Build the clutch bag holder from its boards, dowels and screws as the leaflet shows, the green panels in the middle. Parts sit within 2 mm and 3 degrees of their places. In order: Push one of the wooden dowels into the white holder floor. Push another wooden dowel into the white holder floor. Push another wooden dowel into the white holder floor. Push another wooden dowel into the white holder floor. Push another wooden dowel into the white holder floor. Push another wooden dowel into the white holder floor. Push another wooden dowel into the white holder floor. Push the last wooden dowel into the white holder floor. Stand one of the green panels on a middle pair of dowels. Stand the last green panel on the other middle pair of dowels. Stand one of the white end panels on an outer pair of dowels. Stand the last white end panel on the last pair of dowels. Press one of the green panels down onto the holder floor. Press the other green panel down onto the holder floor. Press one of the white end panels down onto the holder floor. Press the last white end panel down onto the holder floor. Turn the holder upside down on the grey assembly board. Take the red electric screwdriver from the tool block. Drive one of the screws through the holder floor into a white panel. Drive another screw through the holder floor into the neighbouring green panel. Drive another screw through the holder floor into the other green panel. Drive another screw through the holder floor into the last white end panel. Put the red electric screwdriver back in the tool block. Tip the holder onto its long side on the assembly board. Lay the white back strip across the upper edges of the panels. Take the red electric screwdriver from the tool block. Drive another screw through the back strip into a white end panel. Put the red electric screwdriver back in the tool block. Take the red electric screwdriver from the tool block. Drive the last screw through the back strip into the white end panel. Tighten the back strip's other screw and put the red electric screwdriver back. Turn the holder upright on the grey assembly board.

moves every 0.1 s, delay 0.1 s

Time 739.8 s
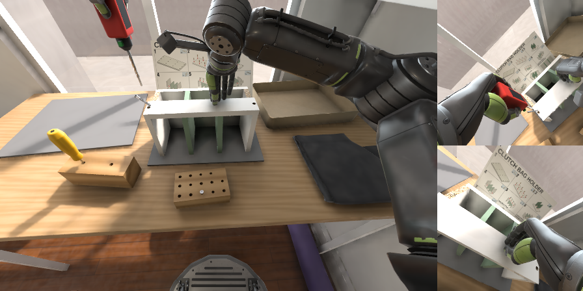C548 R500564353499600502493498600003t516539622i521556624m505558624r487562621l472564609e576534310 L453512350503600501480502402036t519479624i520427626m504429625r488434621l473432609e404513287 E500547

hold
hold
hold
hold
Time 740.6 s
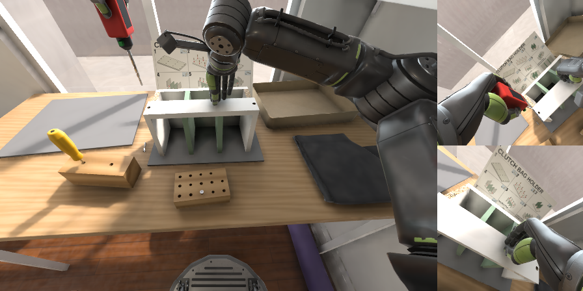C548 R500564353499600501493498600003t516539622i521556624m504558624r487562621l472564609e576534310 L453512350503600501480502402036t519479624i520427626m504429625r488434621l473432609e404513288 E500547

L503504497500500501500
L505509494500500502500e494501495
L504509495
L502508498
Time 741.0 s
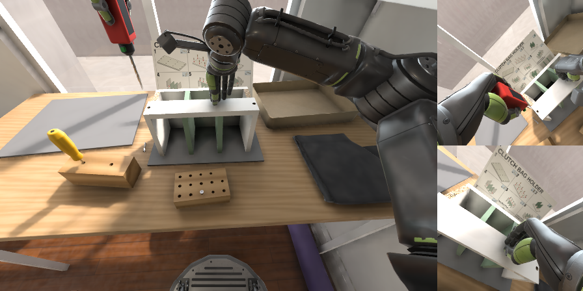C548 R500564353499600501493498600003t516539622i521556624m504558624r487562621l472564609e576534310 L454515348501600502480502402036t519479624i520427626m504429625r488434621l473432609e402513286 E500547

L501508500
L501507501
L502504501
hold
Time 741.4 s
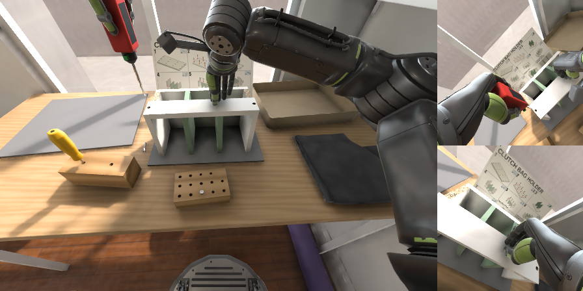C548 R500564353499600501493499600003t516539622i521556624m504558624r487562621l472564609e576534310 L454518348501600501480502402036t519479624i520427626m504429625r488434621l473432609e401515286 E500547

hold
hold
L501501501t503457482i500526492m501512496r500505499
L501505501t503455480i500528491
L501506501t503453478i499530490m500515495r500505499l500503500
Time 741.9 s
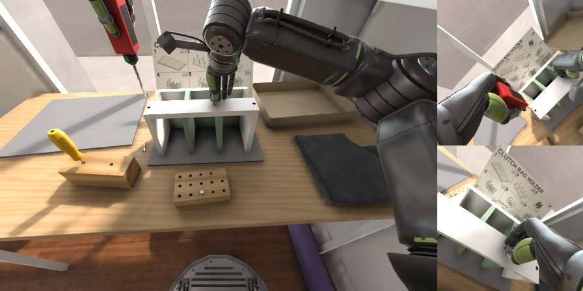C548 R500564353499600501493498600003t516539622i521556624m504558624r487562621l472564609e576534310 L454519348501600501480502402035t520478624i521427626m504429625r487434621l473432609e400516286 E500547

L500505501t503453478r501505499
L500504501
L501503500
L501501500t501453478i501531490r501505499
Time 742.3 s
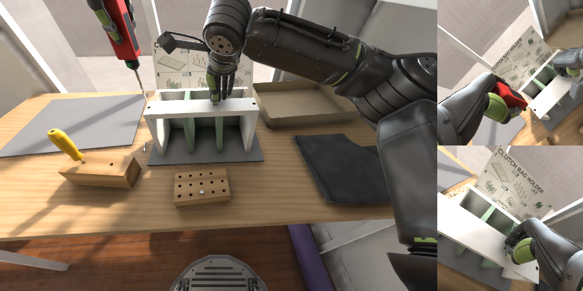C548 R500564353499600501493499600003t516539622i521556624m504558624r487562621l472564609e576534310 L454522348501600501480502402034t522478624i519427626m503430625r487436621l473434609e399517286 E500547

L500500501
hold
L501500501
hold
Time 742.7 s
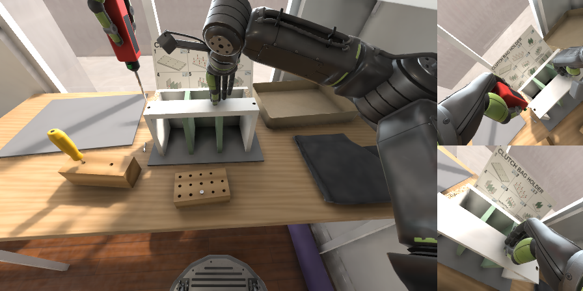C548 R500564353499600501493498600003t516539622i521556624m504558624r487562621l472564609e576534310 L454523348501600501480502402034t522478624i519427626m503430625r487436621l473434609e399518286 E500547

L501500501t499453478r501505498
L501500501
L501500501
L501500501
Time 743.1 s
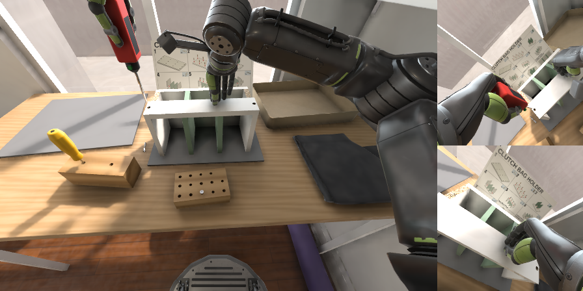C548 R500564353499600501493498600003t516539622i521556624m504558624r487562621l472564609e576534310 L454523348501600501480502402034t522478624i519427626m503430625r487436621l473434609e398518286 E500547

L501500501
hold
hold
L501499501t498453478
L501500501
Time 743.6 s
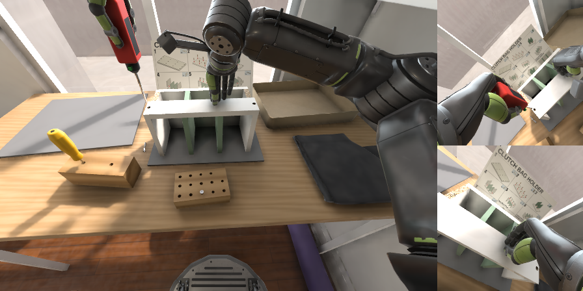C548 R500564353499600501493498600003t516539622i521556624m504558624r487562621l472564609e576534310 L453523348501600501480502402034t522478624i519427626m503430625r487436621l473434609e398518286 E500547

hold
L501500501
L501500501
L500500501
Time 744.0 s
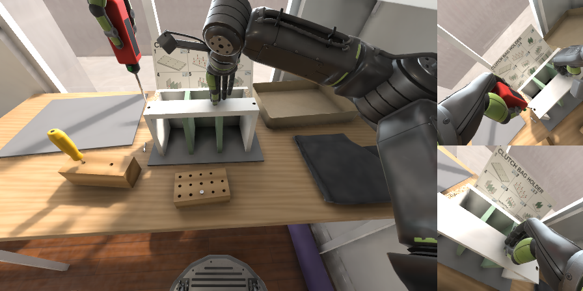C548 R500564353499600501493498600003t516539622i521556624m504558624r487562621l472564609e576534310 L453524348501600501480502402034t521478624i519427626m503430625r487436621l473434609e398519286 E500547

L500500501
L501500501t498453478m502515495
L501500501
L501500501
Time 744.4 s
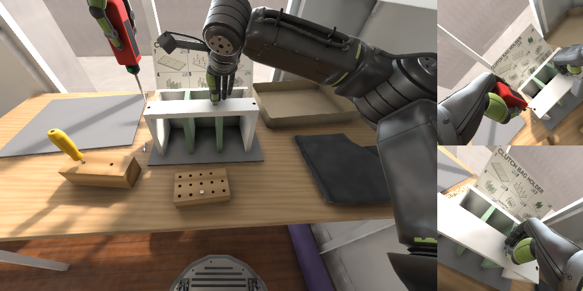C548 R500564353499600501493498600003t516539622i521556624m504558624r487562621l472564609e576534310 L453524348501600501480502402035t520478624i519427626m504429625r487436621l473434609e398519286 E500547

L501500500
L501500500
L501500501
L501500501
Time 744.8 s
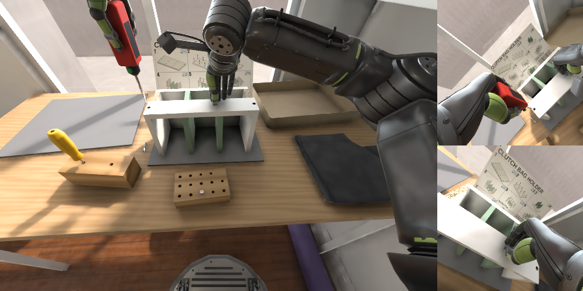C548 R500564353499600501493498600003t516539622i521556624m504558624r487562621l472564609e576534310 L453525348501600501480502402035t520478624i519427626m504429625r487435621l473434609e397519286 E500547

hold
L501499501
hold
hold
L501488501
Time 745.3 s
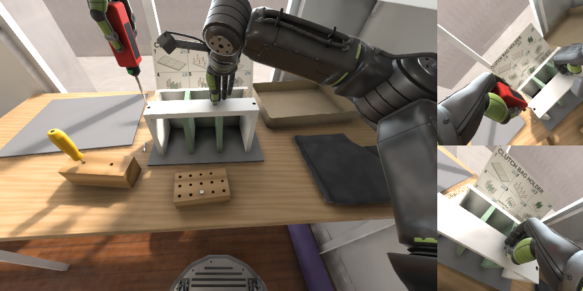C548 R500564353499600501493498600003t516539622i521556624m504558624r487562621l472564609e576534310 L453525348501600501480502402035t520478624i519427626m504429625r487435621l473434609e397519286 E500547

L501478500
L503477496
L504483490500499501500
L508494477500498501500e495494490
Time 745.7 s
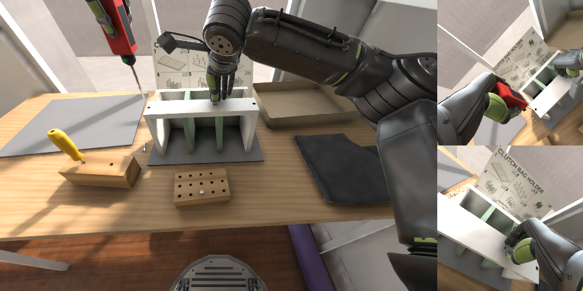C548 R500564353499600501493499600003t516539622i521556624m504558624r487562621l472564609e576534310 L453517346501600501481502402035t520478624i519427626m504429625r487435621l473434609e400515286 E500547

L512505463500498500500e489498486
L516513457500497500500e487501486
L519518456500497500500e489502489
L522522458499497500500e492501492
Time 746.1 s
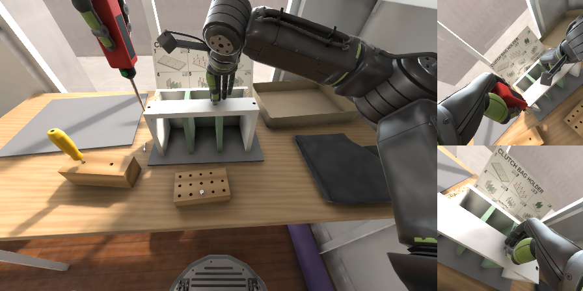C548 R500564353499600501493498600003t516539622i521556624m504558624r487562621l472564609e576534310 L460523328501600502485502401035t520478624i519427626m504429625r487435621l473434609e395515280 E500547

L524525460499497500500e497499495
L526528463499497500500e501496498
L529530466498498499500e506494502
L531532471498498499500
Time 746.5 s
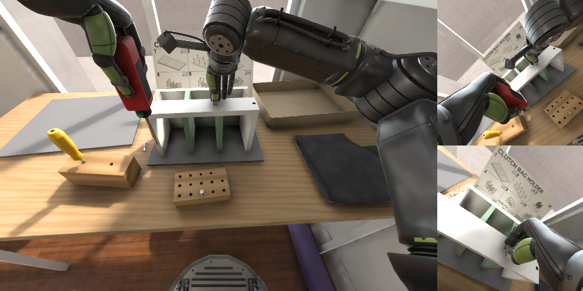C548 R500564353499600502493498600003t516539622i521556624m504558624r487562621l472564609e576534310 L470536311501600502489502401035t519478624i519427626m504429625r487435621l473434609e395514279 E500547

L533533476499497500500
L535534481499496500500
L536534487499496500500
L531529494499497499500
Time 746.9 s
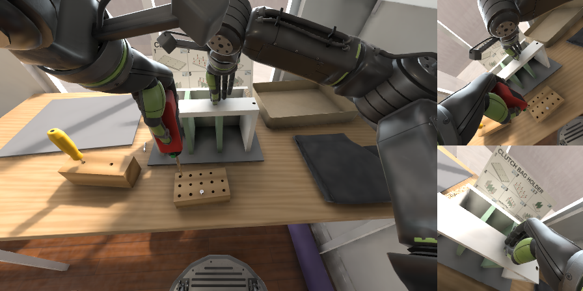C548 R500564353499600502493498600003t516539622i521556624m504558624r487562621l472564609e576534310 L484551302501600501495501400035t519478624i519427626m504429625r487435621l473434609e407508286 E500547

L523522498499498499500
L512511500
L504502501
Lm500516494
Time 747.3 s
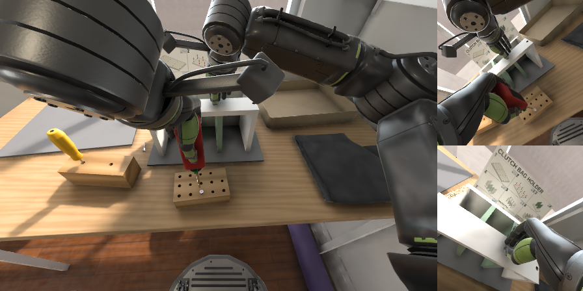C548 R500564353499600502493498600003t516539622i521556624m505558624r487562621l472564609e576534310 L491557302501600501496501400035t519478624i519427626m504429625r487435621l473434609e414508290 E500547

hold
hold
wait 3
L500499502500499500500
hold
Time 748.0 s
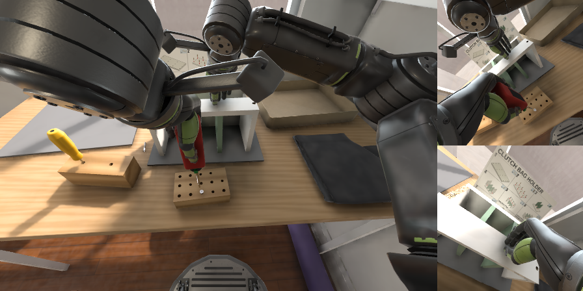C548 R500564353499600502493498600003t516539622i521556624m505558624r487562621l472564609e576534310 L490557302502600500497500400035t519478624i519427626m503429625r487435621l473434609e414508291 E500547

hold
hold
L503502499499500500500
L504505498498500500500
L504506498498500500500
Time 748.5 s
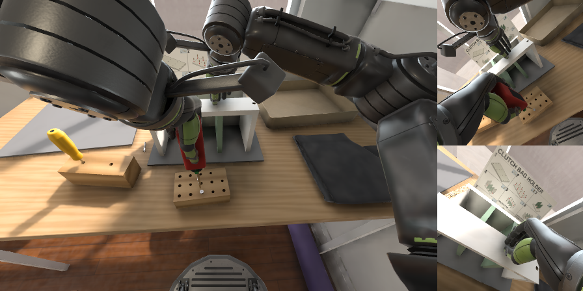C548 R500564353499600502493498600003t516539622i521556624m505558624r487562621l472564609e576534310 L491558301502600499497499400035t519478624i519427626m503429625r487435621l473434609e414508291 E500547

L503505499
L502503500499500500500
hold
hold
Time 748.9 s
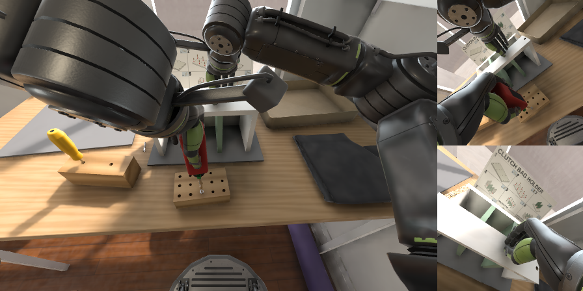C548 R500564353499600502493498600003t516539622i521556624m505558624r487562621l472564609e576534310 L492560301502600498497498400035t519478624i519427626m503429625r487435621l473434609e415508292 E500547

hold
L499501503e498499498
L499504504
L499505503
L499507502
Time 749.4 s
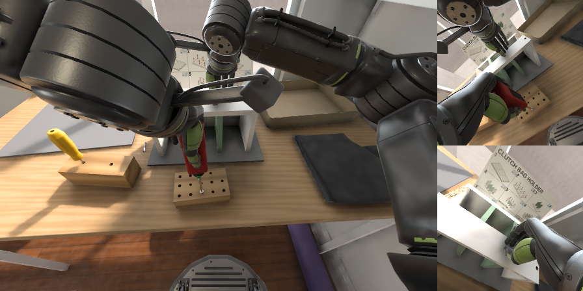C547 R500564353499600502493498600003t516539622i521556624m505558624r487562621l472564609e576534310 L491561302502600498497498400034t520478624i519427626m503429625r487435621l473434609e415508292 E500547

L500510502
L500513501
Lt502453478m501514496
hold
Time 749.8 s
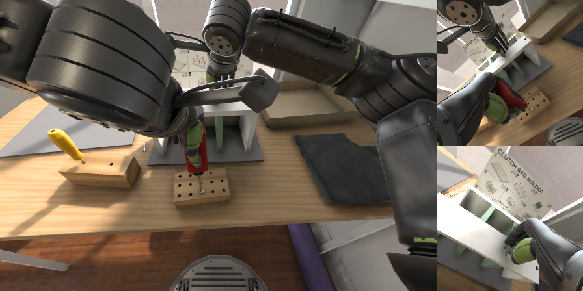C547 R500564354499600502493498600003t516539622i521556624m505558624r487562621l472564609e576535311 L492561302503600499498499400034t520478624i519427626m503430625r487436621l473434609e414509292 E500547

hold
hold
hold
L499512499498501501500
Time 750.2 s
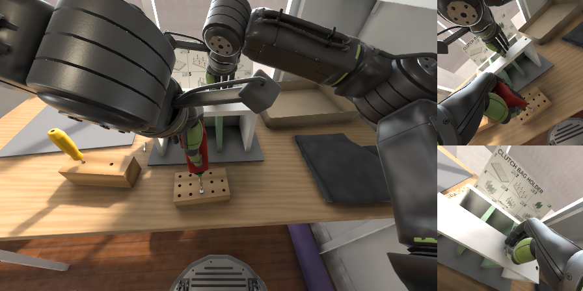C547 R500564354499600502493498600003t516539622i521556624m505558624r487562621l472564609e576535311 L492561302503600499498499400034t522478624i519427626m503430625r487436621l473434609e415509292 E500547

L499508499
L499503500
L500497501
L501489501
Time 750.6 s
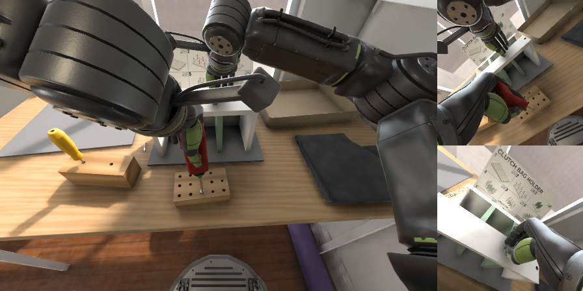C548 R500564353499600502493498600003t516539622i521556624m505558624r487562621l472564609e576534310 L491561302502600497497498400034t522477624i519427626m503430625r487436621l473434609e414509292 E500547

L501479501
L501473501
L500473501
L500477501
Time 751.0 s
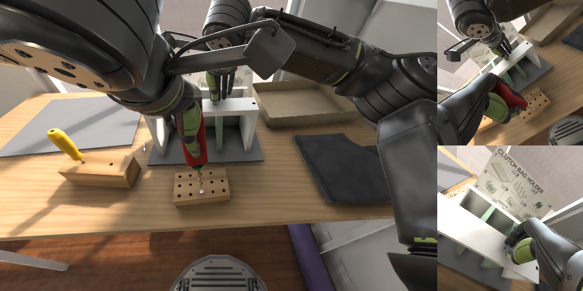C548 R500564353499600502493498600003t516539622i521556624m505558624r487562621l472564609e576534310 L492552301502600498497498400034t522477624i519427626m503430625r487436621l473434609e414506290 E500547

L500487502
hold
L501499501
L501499501
L501500501
L500509502
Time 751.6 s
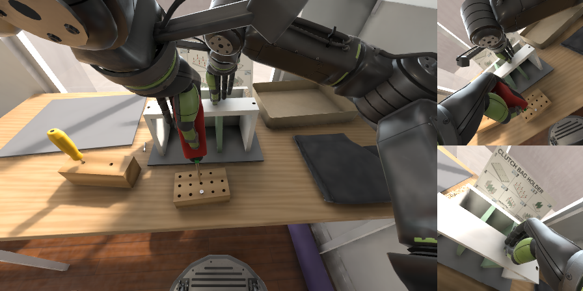C548 R500564353499600502493498600003t516539622i521556624m505558624r487562621l472564609e576534310 L491548301502600498497498400034t522477624i519427626m503430625r487436621l473434609e414505288 E500547

L499518503
L499521503e498505504
L499518503
L499510502
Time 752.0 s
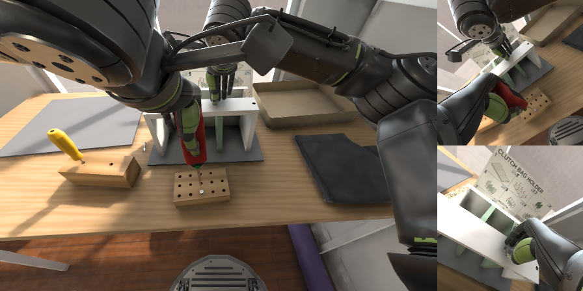C548 R500564353499600502493498600003t516539622i521556624m505558624r487562621l472564609e576534310 L491554302502600498497498400034t522477624i519427626m503430625r487436621l473434609e414507290 E500547

L500503501
hold
hold
L501502500
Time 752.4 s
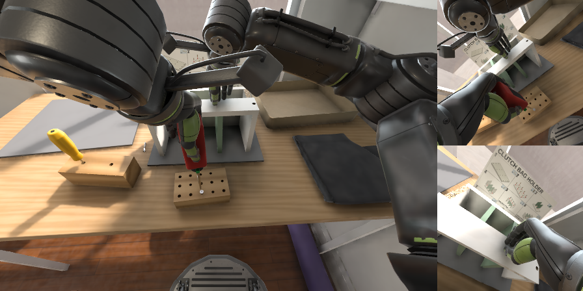C548 R500564353499600502493498600003t516539622i521556624m505558624r487562621l472564609e576535310 L491557302502600498497498400034t522477624i519427626m503430625r487436621l473434609e413508291 E500547

L502506499
L503507500
L502506500
L501503500
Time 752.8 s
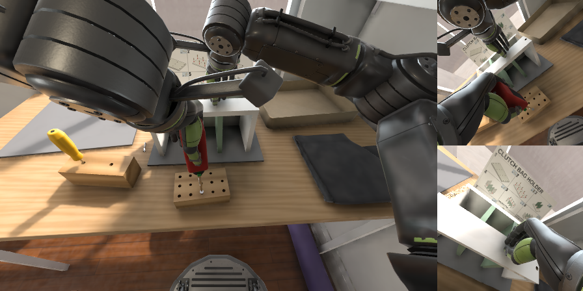C548 R500564353499600502493498600003t516539622i521556624m505558624r487562621l472564609e576535310 L491560302502600498497498400034t522477624i519427626m503430625r487436621l473434609e414509292 E500547

hold
hold
L500502501
L500504501
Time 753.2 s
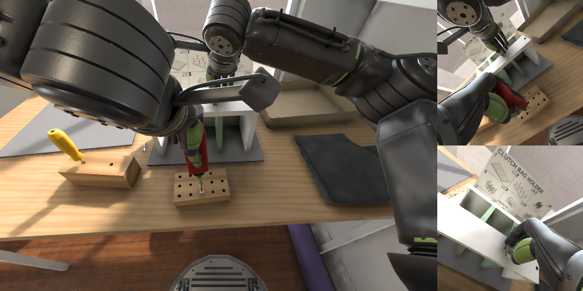C548 R500564353499600502493498600003t516539622i521556624m505558624r487562621l472564609e576535310 L491561302502600498497498400034t522477624i519427626m503430625r487436621l473434609e414509292 E500547

L500506502
L500507502
L499509501
L499511500
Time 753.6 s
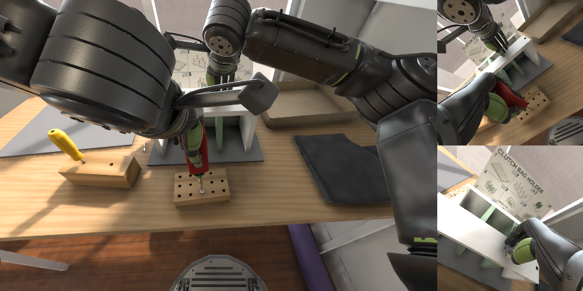C547 R500564354499600502493498600003t516539622i521556624m505558624r487562621l472564609e576535310 L491562302503600499497499400034t523477624i519427626m503430625r487437621l473434609e414509293 E500547

L499511500
hold
hold
hold
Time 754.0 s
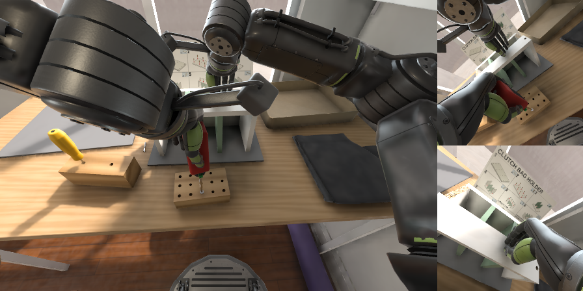C547 R500564354499600502493498600003t516539622i521556624m505558624r487562621l472564609e576535311 L491562302503600499497499400033t525477624i518427626m503431625r488438620l473434609e414510293 E500547

hold
L499510500
L499506500
L500501500
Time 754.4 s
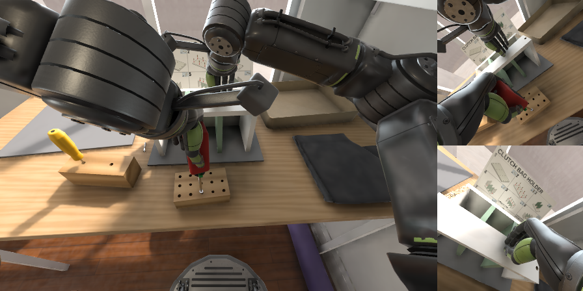C547 R500564354499600502493498600003t516539622i521556624m505558624r487562621l472564609e576535311 L491562302503600498497498400033t525477624i518427626m503431625r488438620l473434609e414509293 E500547

L500495501
L500488501
L501478501
L501472501
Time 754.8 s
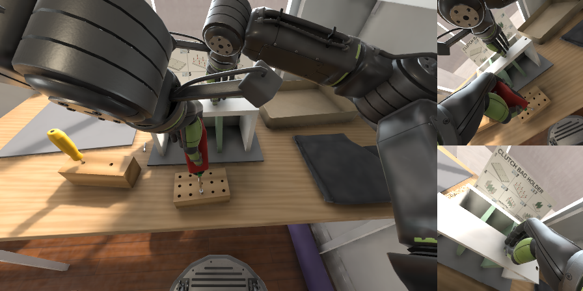C548 R500564353499600502493498600003t516539622i521556624m505558624r487562621l472564609e576534310 L491559302502600498497498400033t525477624i518426626m503431625r488438621l473434609e414509292 E500547

L500473501
L500478501
L500487501
L501495502
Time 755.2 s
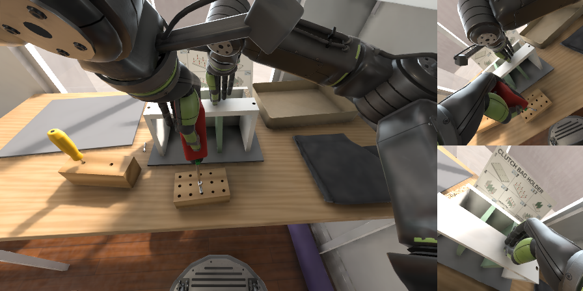C548 R500564353499600502493498600003t516539622i521556624m505558624r487562621l472564609e576535310 L491548302502600498497498400033t525477624i518426626m503431625r488438621l473434609e414505289 E500547

hold
L501499501
L500497501
L494488501500501499500t498454478m501513495r500504499e491498492
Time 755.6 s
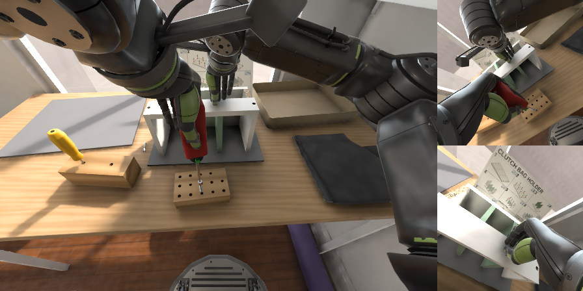C548 R500564353499600502493498600003t516539622i521556624m505558624r487562621l472564609e576534310 L491548302502600498497498400033t525477624i518426626m503431625r488438621l473434609e414505289 E500547

L487477501500502498500
L479467504500503498500
L472462510499504499500
L469461517500504499500
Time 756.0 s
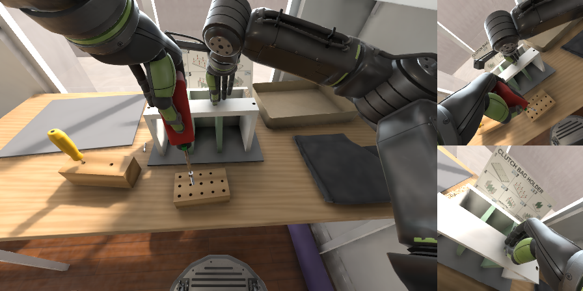C548 R500564353499600502493498600003t516539622i521556624m505558624r487562621l472564609e576535310 L483535303505600497492497400033t525477624i518426626m503431625r487438621l473434609e405507283 E500547

L470464523500503499500
L471468529500503500500
L473472534
L474475538501502501500
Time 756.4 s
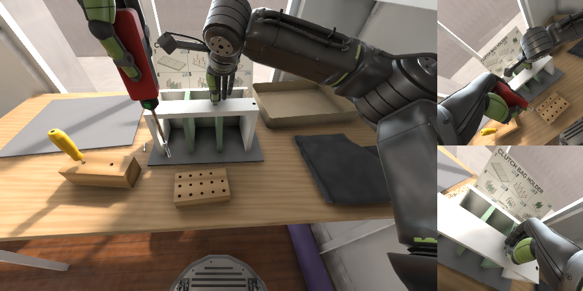C548 R500564353499600502493498600003t516539622i521556624m505558624r487562621l472564609e576535310 L470521315506600497487497401033t525477624i518426626m503431625r487438621l473434609e399511281 E500547

L476478540501503500500e499503501
L477482542501503500500
L478484544502502501500
L481488547502502501500
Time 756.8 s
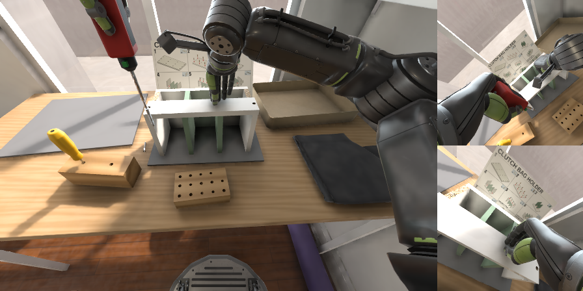C548 R500564353499600502493498600003t516539622i521556624m505558624r487562621l472564609e576534310 L459512333505600498483499401033t525477624i518426626m503431625r487438621l473434609e400512283 E500547

L484492546501502501500
L488497538501502502500
L493501527502502502500t499454478r501504499
L497501514
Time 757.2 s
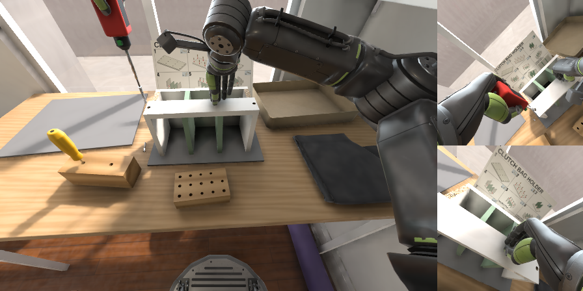C548 R500564353499600501493499600003t516539622i521556624m505558624r487562621l472564609e576534310 L453511349503600499480500402033t525477624i518426626m503431625r487438621l473434609e405513288 E500547

L500500505
hold
Lr501502499
hold
hold
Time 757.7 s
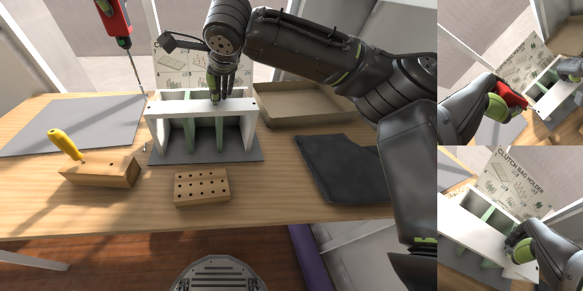C548 R500564353499600501493499600003t516539622i521556624m505558624r487562621l472564609e576534310 L453511350503600500480501402033t525477624i518426626m503431625r488438621l473434609e405513288 E500547

L502498500r501505498
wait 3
L503502498
L504505495e495501496
L504506495e494501496
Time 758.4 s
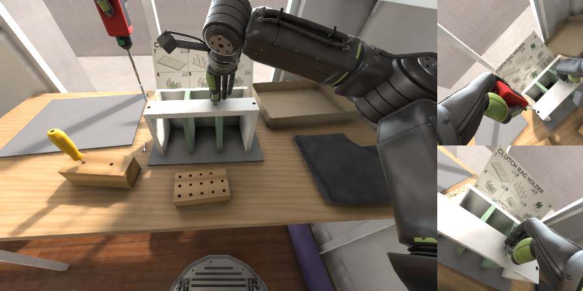C548 R500564353499600501493499600003t516539622i521556624m505558624r487562621l472564609e576534310 L453512349503600500480501402033t525477624i518426626m503431625r488438621l473434609e404513287 E500547

L503505497
L502503499
hold
hold
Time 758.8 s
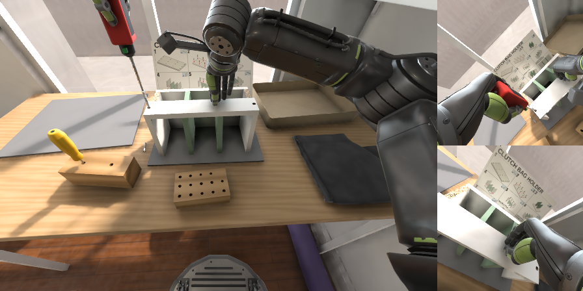C548 R500564353499600501493499600003t516539622i521556624m505558624r487562621l472564609e576535310 L454514348503600500480501402033t525477624i518426626m503431625r488438621l473434609e402514287 E500547

hold
L501501502
L500503502
L500504502
L501503501
